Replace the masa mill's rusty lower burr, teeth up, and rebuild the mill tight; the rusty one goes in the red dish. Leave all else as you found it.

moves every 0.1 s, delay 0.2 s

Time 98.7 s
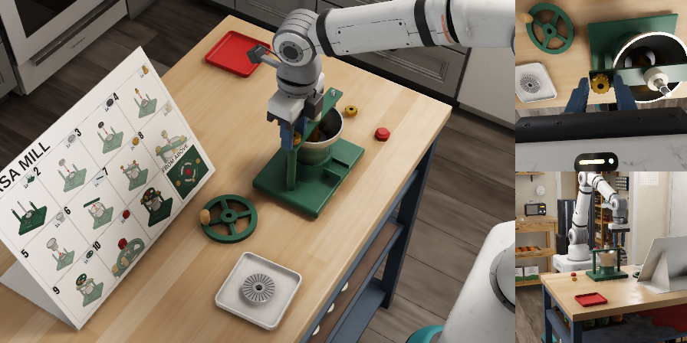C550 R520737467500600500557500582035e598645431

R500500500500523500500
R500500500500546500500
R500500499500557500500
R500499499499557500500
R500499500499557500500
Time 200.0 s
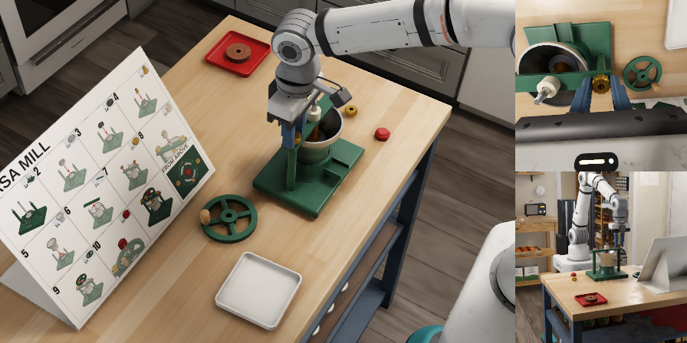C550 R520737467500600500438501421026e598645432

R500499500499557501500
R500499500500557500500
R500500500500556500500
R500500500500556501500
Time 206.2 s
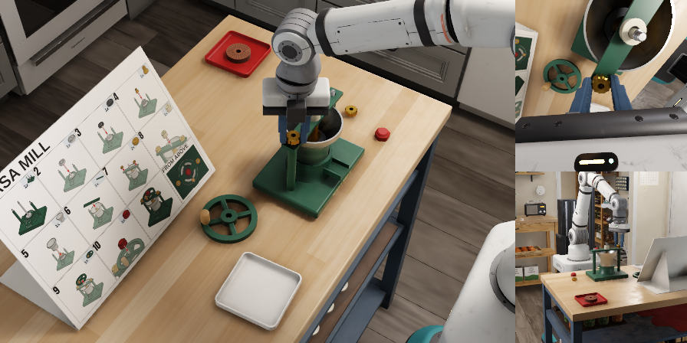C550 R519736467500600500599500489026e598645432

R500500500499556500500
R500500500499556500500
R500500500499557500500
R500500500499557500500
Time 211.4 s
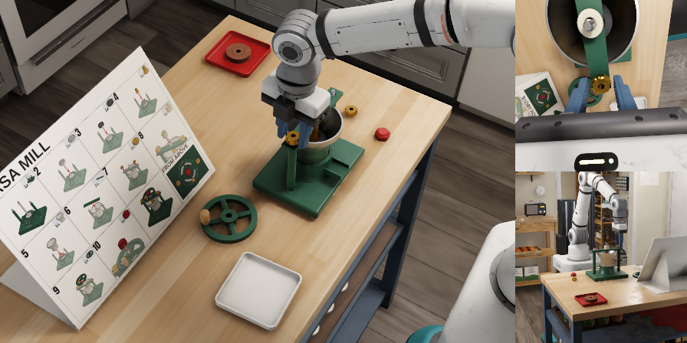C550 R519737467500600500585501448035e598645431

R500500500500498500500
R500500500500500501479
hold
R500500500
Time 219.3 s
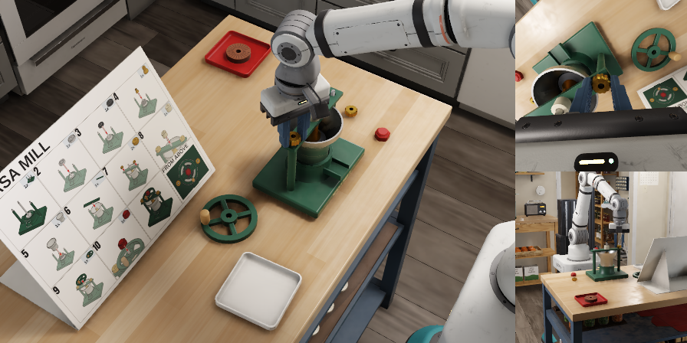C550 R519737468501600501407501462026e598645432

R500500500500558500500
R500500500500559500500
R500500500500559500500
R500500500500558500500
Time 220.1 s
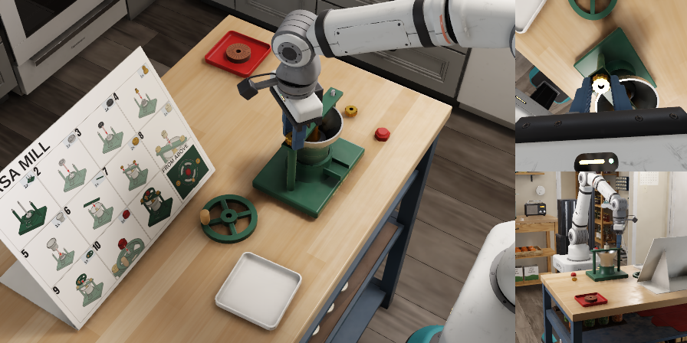C550 R520737467500600500468500595027e598645432

hold
R500500500500501500513
hold
hold
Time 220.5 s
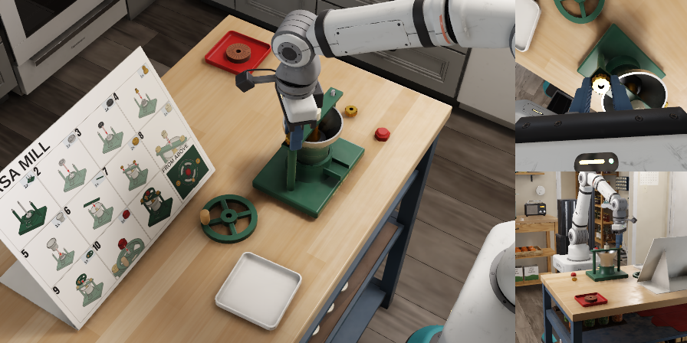C550 R520737467500600500481500598027e598645432

hold
hold
hold
R500491500
R501481501500498500500
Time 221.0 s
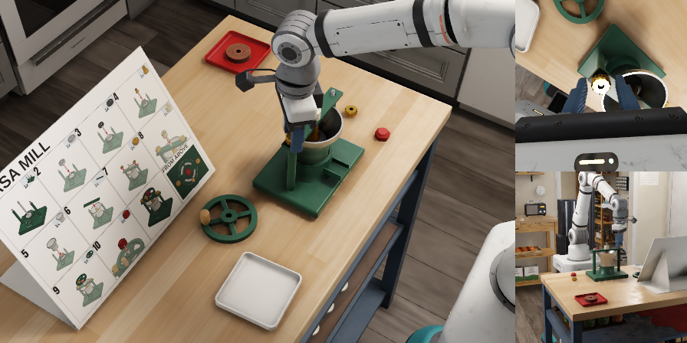C550 R519737467500600500482500598040e598645432

R504468506500487501500
R508462513500474500500
R516465527500465500500
R524476540500462500500
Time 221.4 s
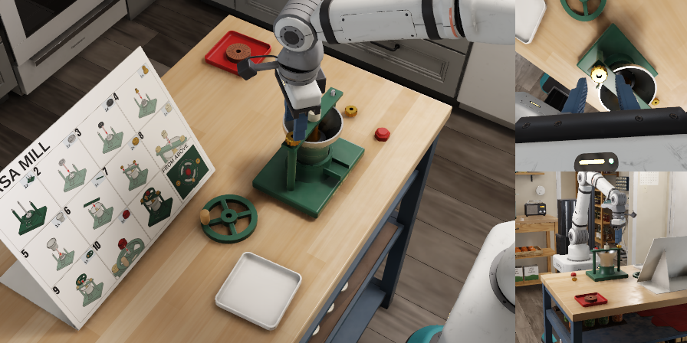C550 R520728469500600500470500595040e600644431

R530490549500459500500
R532501553501457500500
R531513554501456500500
R531522553501456499500
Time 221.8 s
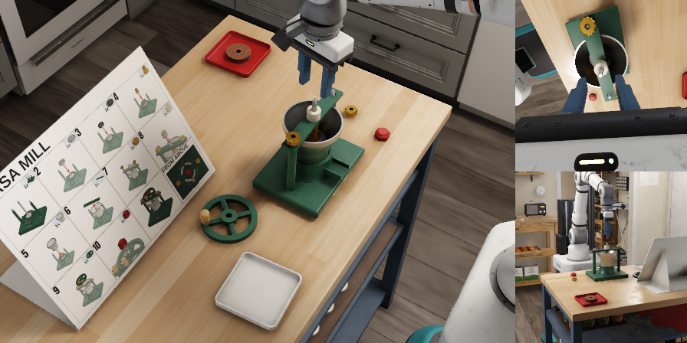C550 R531720485499600500424500565040e605643433

R530531549501456499500
R527537545501456500500
R524544541501456500500
R522550536501456500500
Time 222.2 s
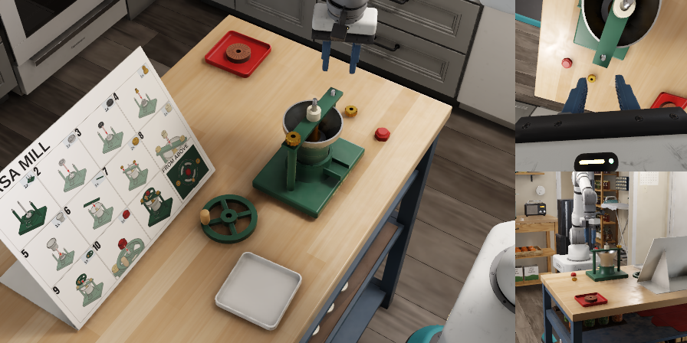C550 R544729506500600500400500508040e605645441

R518554529501456499500
R514555522501458499500
R509551515501463500500
R505544508501469500500
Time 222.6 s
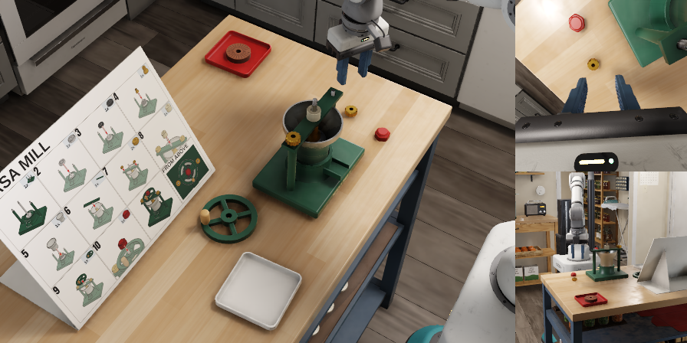C550 R552750520500600499415500448040e602649452

R502532504501478500500
R501521501501486500500
R500510500500493500500
R500503499500497500500
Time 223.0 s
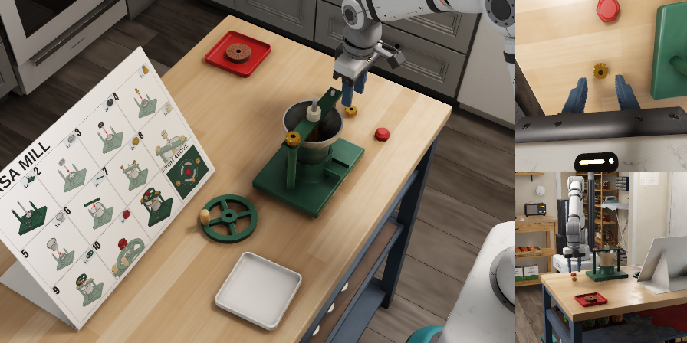C550 R554766523500600500441500419040e598654461

hold
hold
R501510500
R501521500
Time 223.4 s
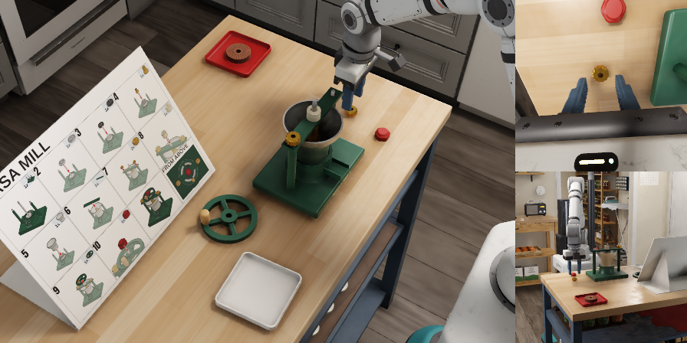C550 R554768523500600500445500416040e597655462

R500523500
R500517500
R500509500
hold
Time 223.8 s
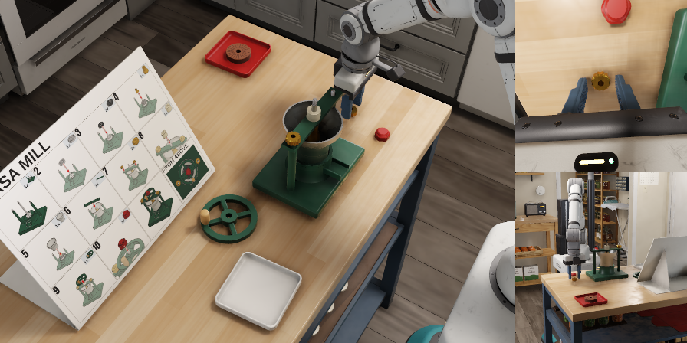C550 R554775523500600500445500416040e595657464

hold
R500499500500500500475
hold
hold
hold
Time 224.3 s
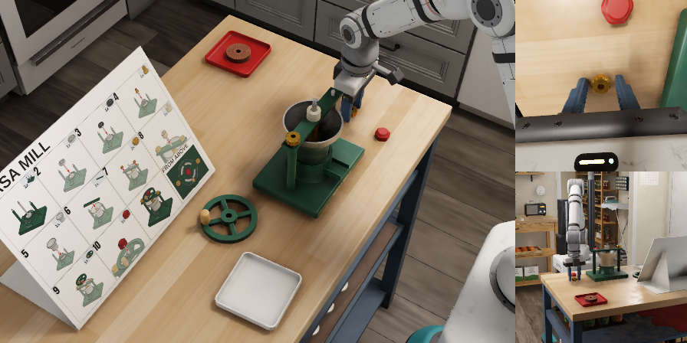C550 R554777523500600500445500416040e595658465

hold
hold
hold
hold
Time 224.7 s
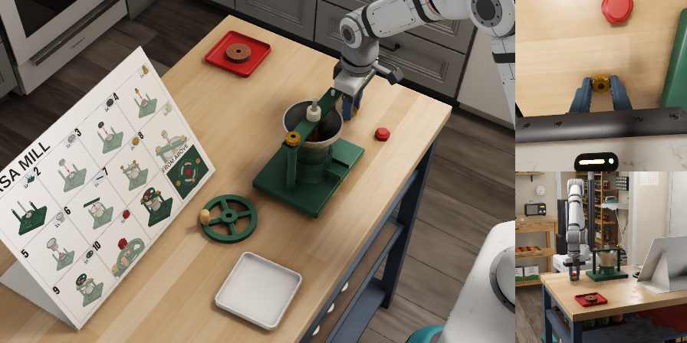C550 R554777523500600500445500416026e595658465

R500495500
R500489500500498500500
R500479499500484500500
R500470499500467500500
R499461498501456500500
R499457497500451500500
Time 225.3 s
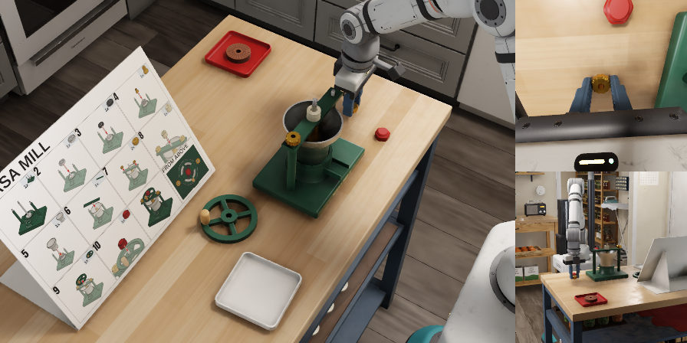C550 R554773523500600500452500412026e596657464

R498456496500448500500
R497457495500448500500
R496458492500448500500
R494458490500448500500
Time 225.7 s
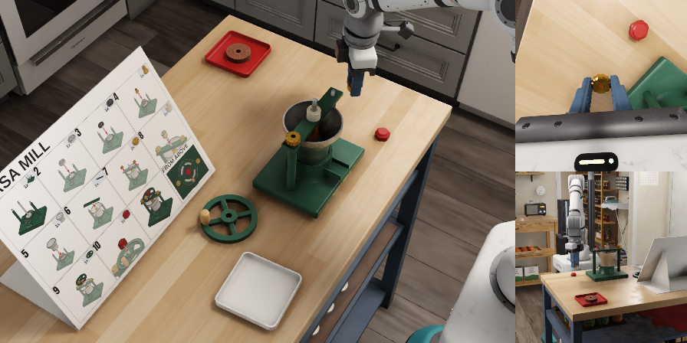C550 R554756522500600500518500402026e600651456

R492459486500447500500
R490461483500447500500
R488465478500448500500
R485471473500449500500
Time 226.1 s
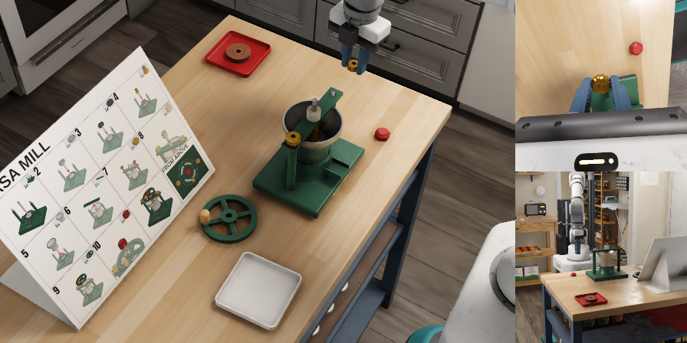C550 R551738518500600500580500441026e604647449

R483482469500450500500
R482492468500453500500
R485503473500460500500
R489510480500467501500
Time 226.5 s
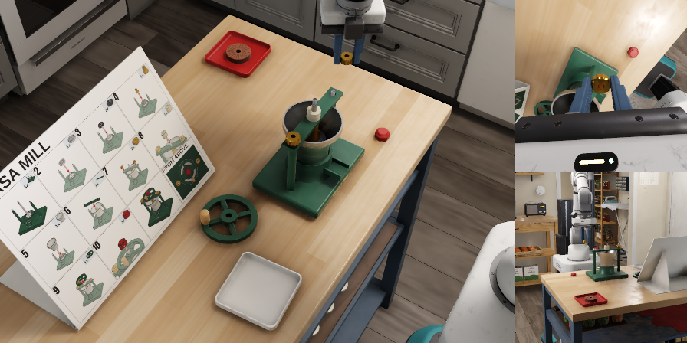C550 R545726507500600500599500510026e606645442

R494512488499476501500
R497510494499485500500
R498506498500493500500
hold
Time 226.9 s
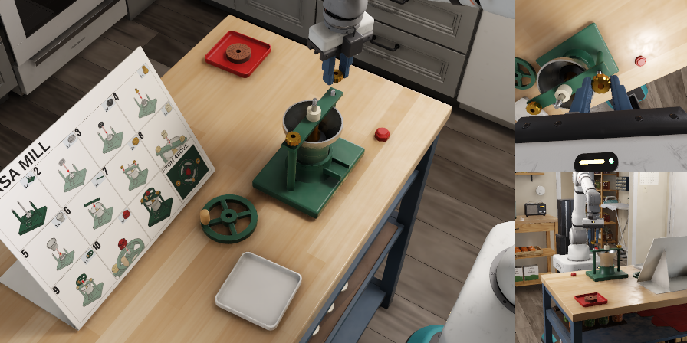C550 R540729498500600500583500556026e606644439

hold
R501499500500500500500
R501501500
R500506500
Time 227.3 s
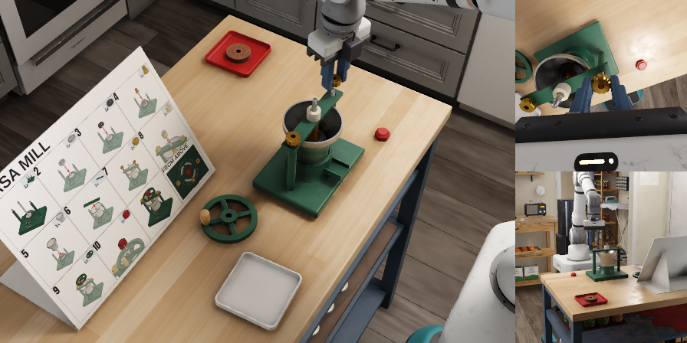C550 R540731498500600500579500561026e605644439

R500511500
R500513500
R500512500
R500507500
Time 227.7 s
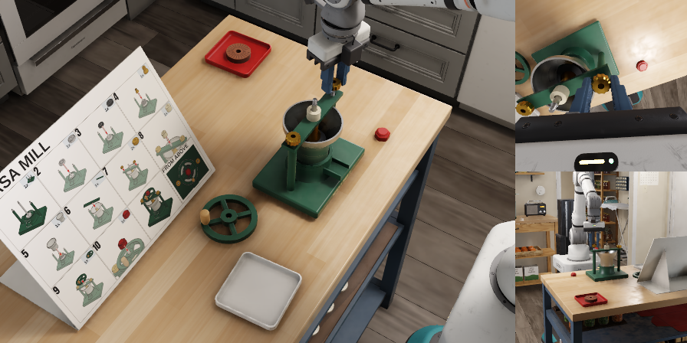C550 R540734498500600500579500561026e605645439

hold
hold
R500501500500523500500
R500501500500546500500
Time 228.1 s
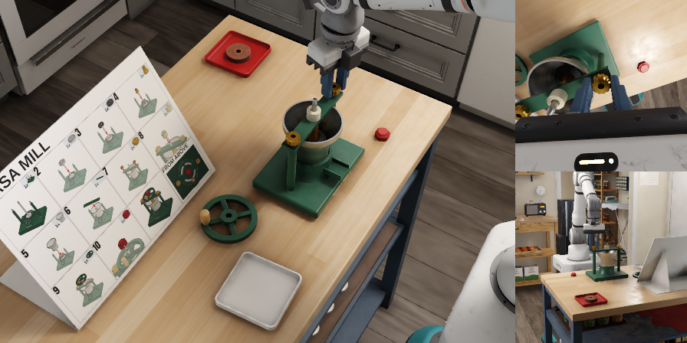C550 R540736498500600500579500561026e604645440

R500501500500557500500
R500501501500558500500
R500501501500559500500
R500501501499559500500
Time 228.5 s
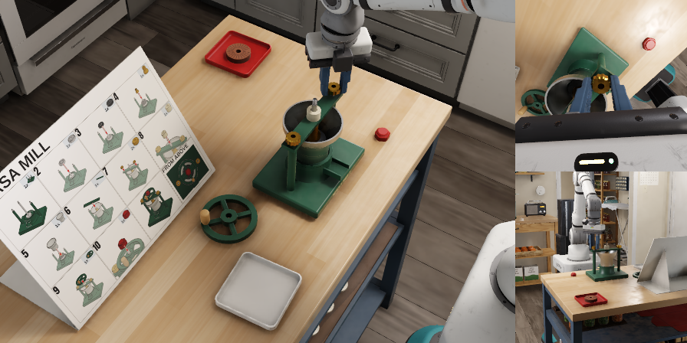C550 R540736498500600500600500505026e604645440

R500501501499559500500
R500501501500559500500
R501501500500559500500
R501501500500559500500
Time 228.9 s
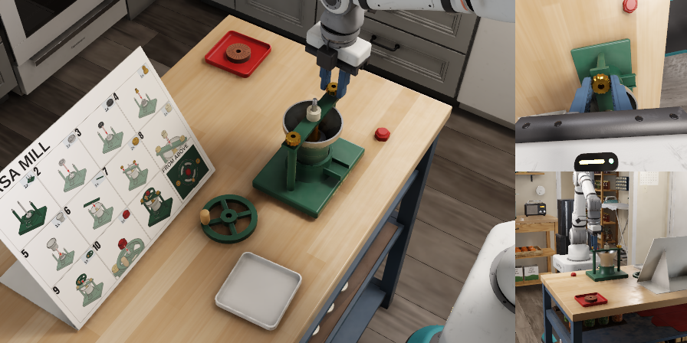C550 R540736498500600500570500429026e604645440

R501501500500559500500
R501501500499559500500
R501501500499559500500
R501501500499559500500
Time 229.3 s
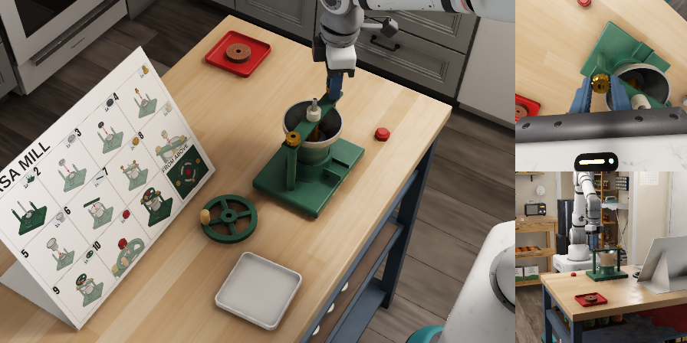C550 R540736498500600500495500400026e604645440

R501501500499559500500
R501501500499559500500
R501501500499558500500
R501501500499558501500
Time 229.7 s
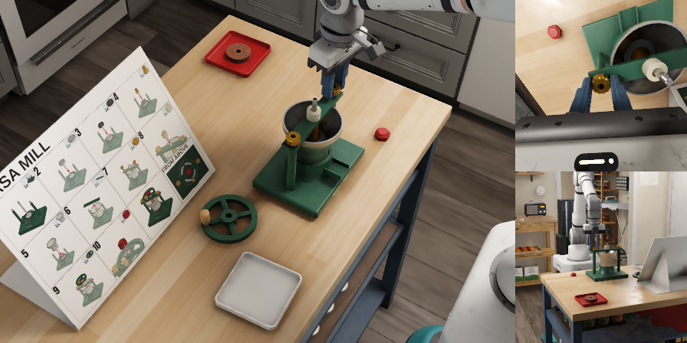C550 R540736498500600501422501437026e604645440

R500501500499559501500
R500501500499559501500
R500501500499558500500
R500501500499558500500
